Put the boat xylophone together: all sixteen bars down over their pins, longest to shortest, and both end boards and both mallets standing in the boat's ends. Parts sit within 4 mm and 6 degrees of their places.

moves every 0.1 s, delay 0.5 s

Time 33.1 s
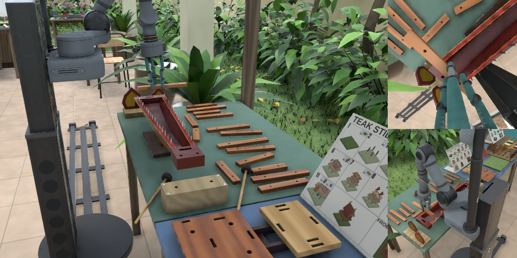C522 R450606646508600503532500405041e431475640

Re484504496
Re483503496
hold
hold
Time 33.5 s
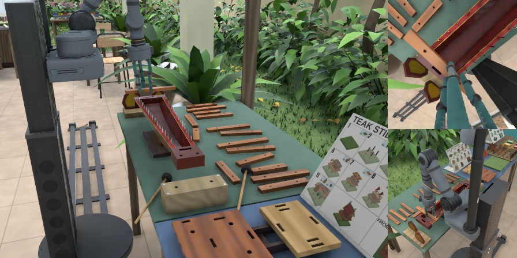C522 R442610645508600502532500405041e426478640

R501504499
R500507498
R500510498
R500511499
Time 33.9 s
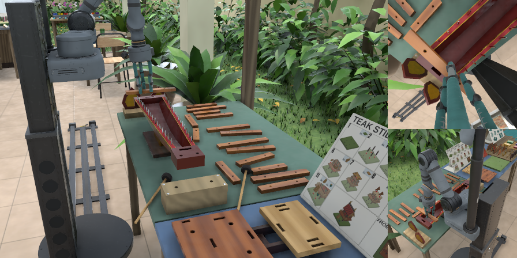C522 R442610645508600502532500405041e426478640

R501512500
R500511500
R500510500
R500508500
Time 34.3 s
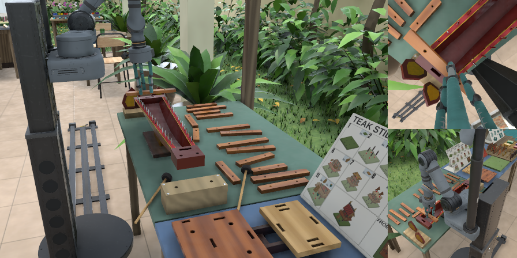C522 R442612644508600502532500405041e428481640

R500504500
Re479504494
Re479502494
R500500500
